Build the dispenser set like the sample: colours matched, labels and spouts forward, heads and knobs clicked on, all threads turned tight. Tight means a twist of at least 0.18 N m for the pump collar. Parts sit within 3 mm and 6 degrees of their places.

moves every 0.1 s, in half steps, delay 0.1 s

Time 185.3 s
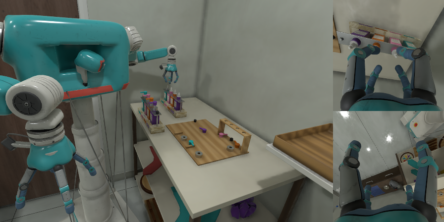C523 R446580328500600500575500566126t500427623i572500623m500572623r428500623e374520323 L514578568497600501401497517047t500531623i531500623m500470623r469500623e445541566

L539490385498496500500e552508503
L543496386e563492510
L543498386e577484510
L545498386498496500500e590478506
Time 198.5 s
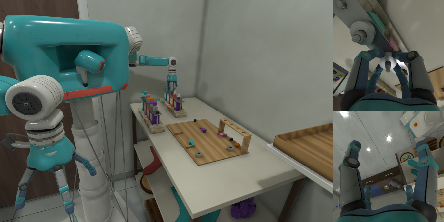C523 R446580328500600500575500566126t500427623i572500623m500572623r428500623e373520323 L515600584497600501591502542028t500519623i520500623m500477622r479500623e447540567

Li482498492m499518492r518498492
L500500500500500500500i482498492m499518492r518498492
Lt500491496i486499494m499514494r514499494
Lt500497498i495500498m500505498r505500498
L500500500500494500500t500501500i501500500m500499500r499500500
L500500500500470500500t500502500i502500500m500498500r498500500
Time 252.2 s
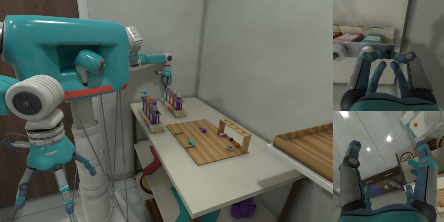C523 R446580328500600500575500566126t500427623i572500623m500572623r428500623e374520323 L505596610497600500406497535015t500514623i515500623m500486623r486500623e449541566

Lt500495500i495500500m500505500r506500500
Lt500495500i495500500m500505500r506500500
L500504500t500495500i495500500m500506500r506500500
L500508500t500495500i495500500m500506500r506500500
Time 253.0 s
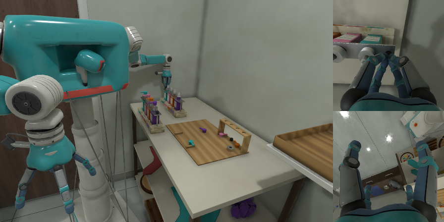C523 R446580328500600500575500566126t500427623i572500623m500572623r428500623e374520323 L505597610497600500406497535001t500507624i509500625m500492625r492500625e449541566

L498520500
L498524500
L500500502
hold
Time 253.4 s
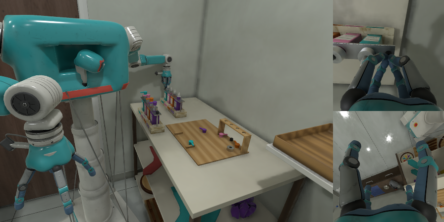C523 R445580328500600500575499566126t500427623i572500623m500572623r428500623e374520323 L505598610498600501406497535000t500506623i508500624m500493624r492500625e449541566

hold
hold
hold
hold
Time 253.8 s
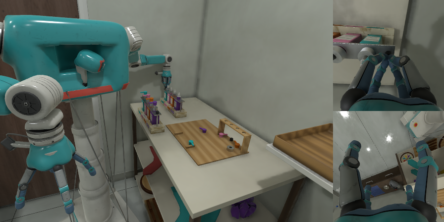C523 R446580328500600500575500566126t500427623i572500623m500572623r428500623e374520323 L505598610497600500406497535000t500506623i508500623m500494623r493500624e449541566

L500496498
L500492498t500496498i494500497m500506497r509500496
L500488500r508500496
L498486500
L500490500i494500497
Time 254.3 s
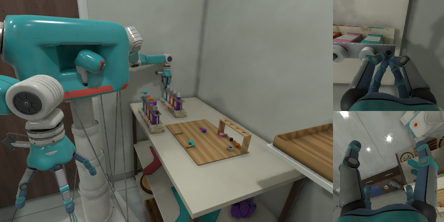C523 R446580328500600500575500566126t500427623i572500623m500572623r428500623e374520323 L505596610497600500406497535000t500506624i508500623m500493624r493500625e448541566

hold
L500498502m500506497
Lt500496497
hold
Lr508500496
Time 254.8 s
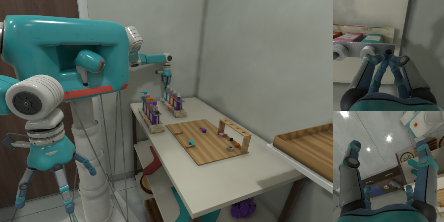C523 R446580328500600500575500566126t500427623i572500623m500572623r428500623e374520323 L505596610497600500406497535000t500507623i508500623m500493624r493500625e449540567

L500488500t500498498i496500497m500503497r505500496
L500474500t500506499i504500499m500495499r496500498
L500458488500496500500t500515500i513500500m500486500r486500499
L504442466500488500500t500517500i516500500m500483500r483500499
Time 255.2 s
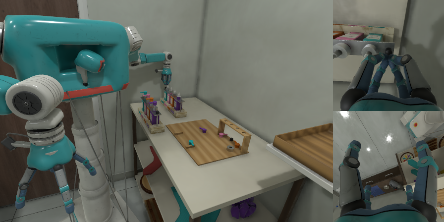C523 R446580328500600500575500566126t500427623i572500623m500572623r428500623e374520323 L505591609497600500406497534008t500512622i511500622m500490623r490500623e447539567

L511444437500478500500i513500501
L519462408498468498500t500506500m500492500r492500500
L522476388498462498500t500501500
L524482380498458498500e502546476
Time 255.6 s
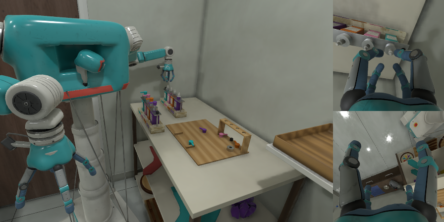C523 R446580328500600500575500566126t500427623i572500623m500572623r428500623e374520323 L509582590498600500401498512034t500524623i523500623m500477623r476500623e443542565

L526484379498458498500e509534483
L531488384498458500500e514508499
L535490384498458500500m500501500e525494509
L540494383498458500500e541490511
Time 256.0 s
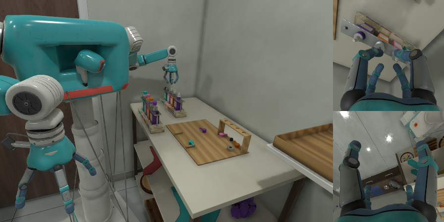C523 R446580328500600500575500566126t500427623i572500623m500572623r428500623e374520323 L516579564499600501402499481034t500524623i523500623m500476623r476500623e447545564

L544498382498456500500e557488512
L546498382498456500500e571484513
L544498382498458500500e583480511
L540498381498460500500e594468509
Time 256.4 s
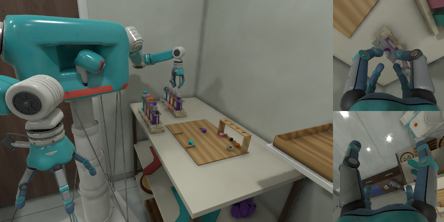C523 R446580328500600500575500566126t500427623i572500623m500572623r428500623e373520323 L526579538499600502413501451033t500524623i523500623m500477623r476500623e462542567

L538498381500464500500e608460501
L538498383498472502500e614460490
L536498382498480502500e618466475
L535496384498486502500
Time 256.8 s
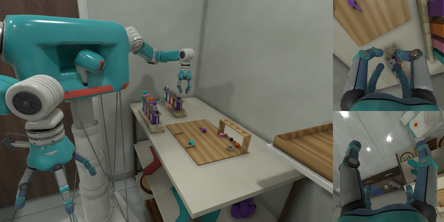C523 R446580328500600500575500566126t500427623i572500623m500572623r428500623e373520323 L535579512499600503425501434033t500524623i523500623m500477623r476500623e488533564

L533502388498488500500
L526512391498490500500
L517530397498490500500
L505550405498490502500
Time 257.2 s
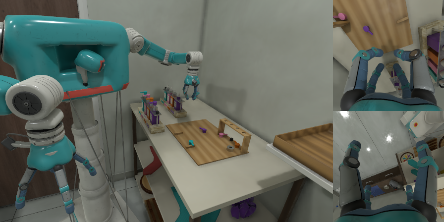C523 R446580328500600500575500566126t500427623i572500623m500572623r428500623e373520323 L541583488499600503431502428033t500524623i523500623m500477623r476500623e508536550

L498566408498490502500
L494574408498490500500e524572423
L492574409498490500500
L490576409498490500500
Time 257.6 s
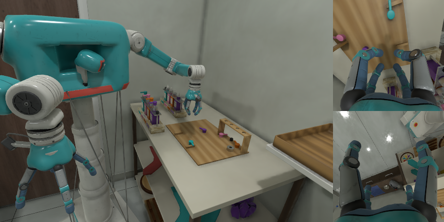C523 R446580328500600500575500566126t500427623i572500623m500572623r428500623e373520323 L540599468499600503437501423033t500524623i523500623m500477623r476500623e515549534

L493576415498490500500
L495572428498492500500
L495560450500494500500
L496542477
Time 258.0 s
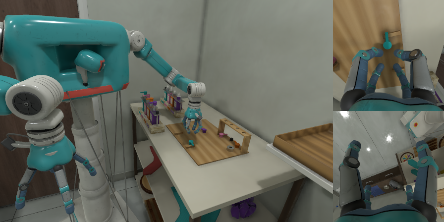C523 R446580328500600500575500566126t500427623i572500623m500572623r428500623e373520323 L539615452499600503441502419033t500524623i523500623m500477623r476500623e515561518

L499522494
L500506500498500500500
hold
hold
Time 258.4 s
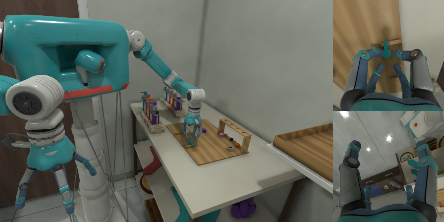C523 R446580328500600500575500566126t500427623i572500623m500572623r428500623e374520323 L539619451499600502442501419033t500524623i523500623m500477623r476500623e514562517

hold
hold
L497496504
hold
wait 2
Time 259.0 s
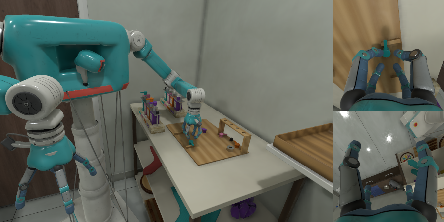C523 R446580328500600500575500566126t500427623i572500623m500572623r428500623e374520323 L539618451499600502442501419033t500524623i523500623m500477623r476500623e514562517

L501504504500496500500
L501510506500494500500
L503520509500492498500
L504528509500490498500
L503530509500490498500
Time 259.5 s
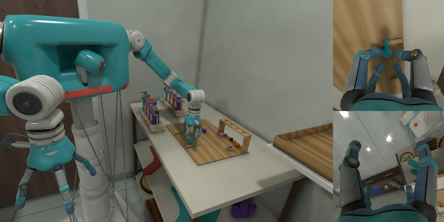C523 R446580328500600500575500566126t500427623i572500623m500572623r428500623e374520323 L539622452499600503446502416033t500524623i523500623m500477623r476500623e512563518

L501528506500494498500
L499520504
L500508500
L500502500
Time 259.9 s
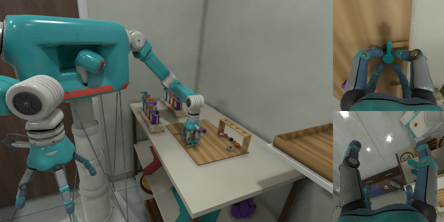C523 R446580328500600500575500566126t500427623i572500623m500572623r428500623e374520323 L540628453500600503449502414033t500524623i523500623m500477623r476500623e511565517

hold
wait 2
Lt500496500i494500499m500504500r504500500
Li494500499
Lt500496500i495500500m500504500r504500500
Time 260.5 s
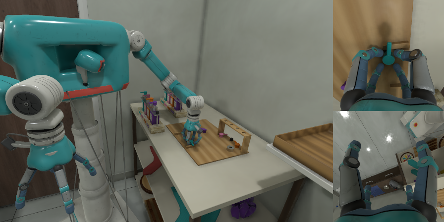C523 R446580328500600500575500566126t500427623i572500623m500572623r428500623e374520323 L540628453500600503449502414030t500522623i521500623m500478623r478500623e511565517

Lt500496500i496500500m500505500r504500500
Lt500496500i496500500r504500500
Lt500496500i495500500m500505500r504500500
Lt500501500i499500500m500501500r502500500
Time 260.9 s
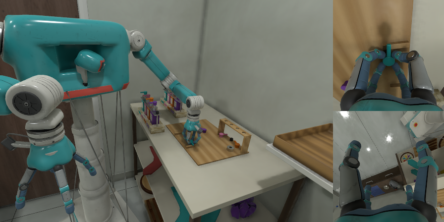C523 R446580328500600500575500566126t500427623i572500623m500572623r428500623e374520323 L540628453500600503449502414022t500518623i517500623m500483623r482500623e511565517

Lt500495497i492500496m500509496r508500496
Lt500489494i484500491m500517491r517500491
Lt500484491i478500486m500523486r522500486
L500492502t500485492i479500487m500521487r521500488
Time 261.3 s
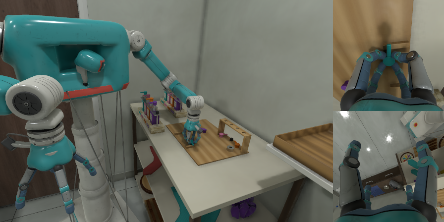C523 R446580328500600500575500566126t500427623i572500623m500572623r428500623e374520323 L540628453500600503449502414019t500517622i515500622m500484623r483500622e511565517

L499480504t500486493
L499460516500506500500
L500436535500514500500
L501416553500520500500e518450558
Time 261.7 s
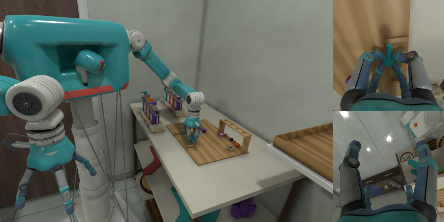C523 R446580328500600500575500566126t500427623i572500623m500572623r428500623e374520323 L540620457500600503445502417018t500516622i515500622m500485622r483500622e512561522

L502410565500524500500e516436570
L503408574500528500500
L502406578500530500500
L502406578500530500500
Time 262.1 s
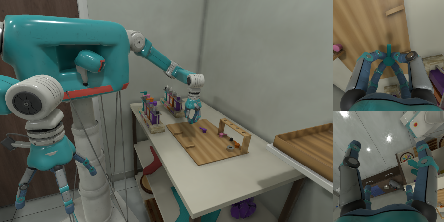C523 R446580328500600500575500566126t500427623i572500623m500572623r428500623e374520323 L541600472500600502429502429018t500516622i515500622m500485622r483500622e514545539

L502408576500528500500
L500416575500528500500
L495428580500528500500
L487448591500528500500
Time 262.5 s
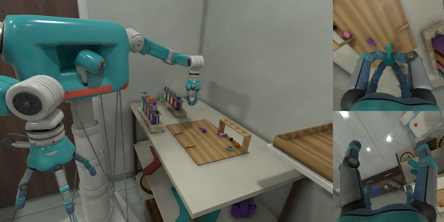C523 R446580328500600500575500566126t500427623i572500623m500572623r428500623e374520323 L541582489500600501416501446018t500516622i515500622m500485622r483500622e508529553

L479472606500530500500
L471488613500530498500
L469496614500528498500
L469498612502528500500e395500542
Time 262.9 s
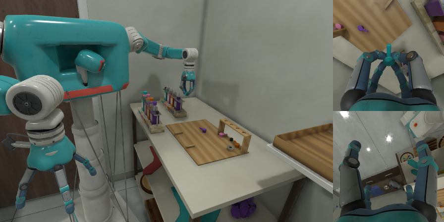C523 R446580328500600500575500566126t500427623i572500623m500572623r428500623e374520323 L535578513500600500406500466018t500516622i515500622m500485622r483500622e487526567

L469498612502528500500e395514528
L465498612502530498500e394528515
L459500614502530498500e397524506
L457500614502530500500e405522499
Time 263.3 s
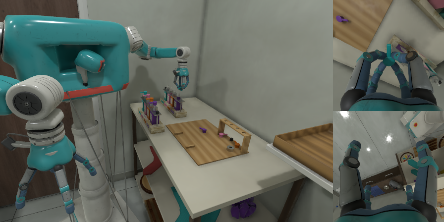C523 R446580328500600500575500566126t500427623i572500623m500572623r428500623e374520323 L527578538500600500401500488018t500516622i515500622m500485622r483500622e463530571

L456498610502530500500e416520493
L458498608502530500500e428514491
L462500609502528500500e441506491
L465500612502528500500e459502492
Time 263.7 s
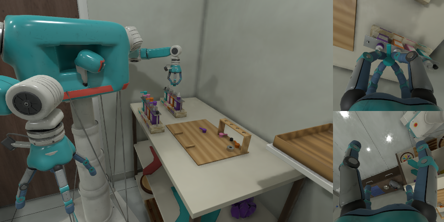C523 R446580328500600500575500566126t500427623i572500623m500572623r428500623e374520323 L518578562499600499400499509018t500516622i515500622m500485622r483500622e447533569

L471502617504530501500e473506493
L475502617504532501500e489506496
L477502614502530502500e498494502
L479510602502526502500e508504499
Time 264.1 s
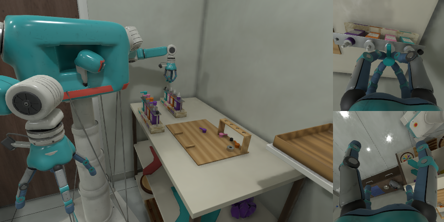C523 R446580328500600500575500566126t500427623i572500623m500572623r428500623e374520323 L511579587497600499405498531018t500516622i515500622m500485622r483500622e443533569

L483522580502522500500e511512498
L491530551502514500500
L498524524
L499516506502502500500
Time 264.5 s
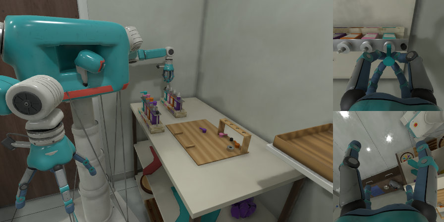C523 R446580328500600500575500566126t500427623i572500623m500572623r428500623e374520323 L509584599497600500409497541018t500516622i515500622m500485622r483500622e445535568

hold
Li480501488m500520488r520501489
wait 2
Li480501488r520501489
L500498500i480501488r520501489
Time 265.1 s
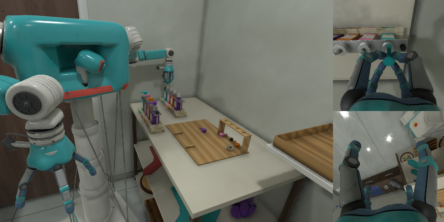C523 R446580328500600500575500566126t500427623i572500623m500572623r428500623e374520323 L508585599497600500409497541018t500516622i515500622m500485622r483500622e445536568

Li480501488r520501489
L500498498i480501488r520501489
Li480501488r520501489
Li480501488r520501489
Li480501488r520501489
L500500502t500483491i476501485m500524485r524501486
L502506502498498500500t500476483i467501474m500533474r533501475
L504512501t500475483i466501473m500534473r534501474
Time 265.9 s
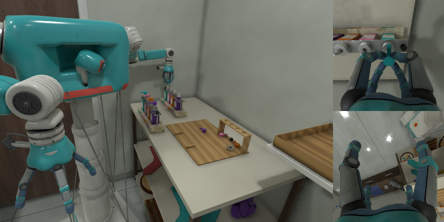C523 R446580328500600500575500566126t500427623i572500623m500572623r428500623e374520323 L509586599497600500409497541018t500516622i515500622m500485622r484500622e445536568

L504514501500498498500i466501472m500534472r534501474
L502512500i466501472r534501474
L498510500
L498510500i466501473r534501474
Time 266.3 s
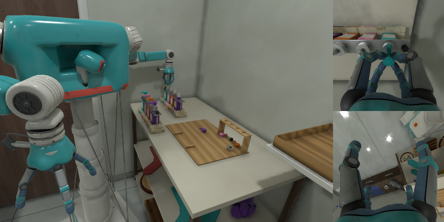C523 R446580328500600500575500566126t500427623i572500623m500572623r428500623e374520323 L509589599498600500408498540017t500516622i515500622m500485622r484500622e445538567

L498518502
L498524502
L498532500
L498538502
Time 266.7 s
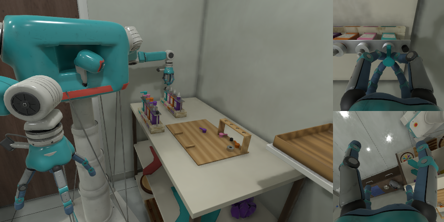C523 R445580328501600500575499566126t500427623i572500623m500572623r428500623e374520323 L509589599498600501408498540017t500515621i514500621m500485622r484500622e446538567

L498542502
L498542502
L498536502
L498530502
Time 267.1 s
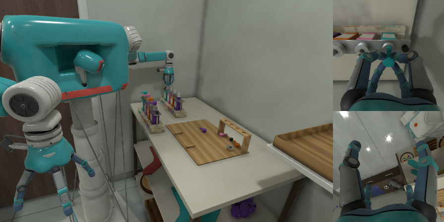C523 R445580327501600500575499566126t500427623i572500623m500572623r428500623e374520323 L509590599498600501409498540017t500515621i514500621m500485621r484500622e446538567

L498522502
L498514500
L498514500
hold
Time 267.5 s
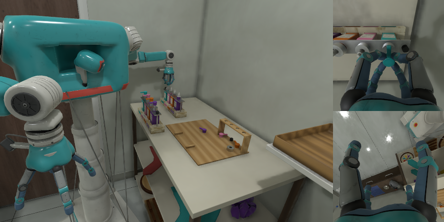C523 R446580328500600500575499566126t500427623i572500623m500572623r428500623e374520323 L509589599498600501408498540017t500515621i514500621m500485622r484500622e446538567

hold
L498514502
hold
L498510502
L498508500
